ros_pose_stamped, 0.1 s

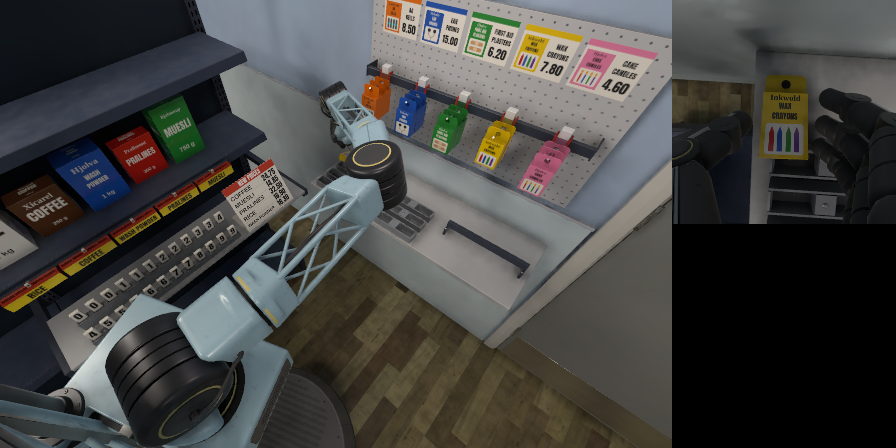R 1002 33 42, 32 -9 -94, -36 -93 -3, 67, tips 0 -46 176, 30 44 178, 0 44 178, -30 44 178. Base. Camera 43 -285 835, 57 24 -78, 35 -94 -4
pose: {position: {x: 1.0021, y: 0.0333, z: 0.0422}, orientation: {x: 0.968, y: -0.182, z: 0.170, w: 0.016}}
gripper: {position: 0.0665}
thumb: {thumb_x: 0.0000, thumb_y: -0.0460, thumb_z: 0.1757}
index: {index_x: 0.0303, index_y: 0.0437, index_z: 0.1783}
middle: {middle_x: 0.0000, middle_y: 0.0438, middle_z: 0.1782}
ring: {ring_x: -0.0303, ring_y: 0.0438, ring_z: 0.1783}
base: {forward: 0.0000, left: 0.0000, turn_left: 0.000}

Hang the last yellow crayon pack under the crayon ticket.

pose: {position: {x: 1.0060, y: 0.0308, z: 0.0270}, orientation: {x: 0.968, y: -0.182, z: 0.172, w: 0.017}}
gripper: {position: 0.0670}
thumb: {thumb_x: 0.0000, thumb_y: -0.0457, thumb_z: 0.1757}
index: {index_x: 0.0303, index_y: 0.0440, index_z: 0.1783}
middle: {middle_x: 0.0000, middle_y: 0.0436, middle_z: 0.1782}
ring: {ring_x: -0.0303, ring_y: 0.0435, ring_z: 0.1783}
base: {forward: -0.0001, left: 0.0000, turn_left: 0.000}
